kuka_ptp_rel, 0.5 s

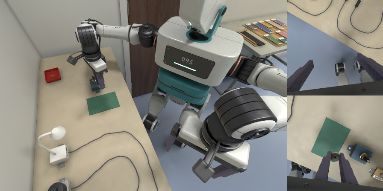R joints 74 75 -49 125 -79 113 -109, 338 -335 110, 1 0 -100, -35 -94 0, 23. L joints 121 29 -98 80 -64 102 -128, 485 152 215, 0 0 -100, 0 -100 0, 128. Torso joints 258. Base. Camera 658 76 654, -54 -29 -79, -51 86 4

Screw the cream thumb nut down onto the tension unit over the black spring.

R: PTP_REL {A1 -3.36, A2 18.43, A3 2.33, A4 -1.91, A5 3.27, A6 -4.00, A7 -34.39}
R: GRIP(0.0)
L: PTP_REL {A1 -0.07, A2 0.01, A3 -0.02, A4 -0.10, A5 -0.03, A6 -0.01, A7 -0.12}
